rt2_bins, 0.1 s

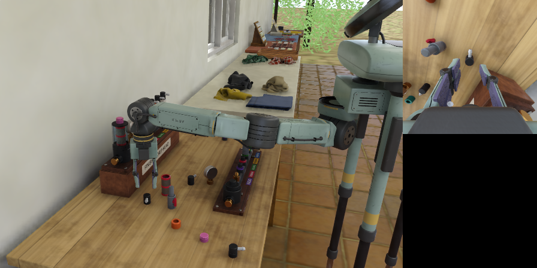R 850 184 884, -1 -1 -100, 97 26 -1, 42. Base. Camera 559 1189 1459, 10 -93 -36, -99 -12 2

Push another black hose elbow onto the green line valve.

0 128 128 128 128 128 128 167 128 128 128
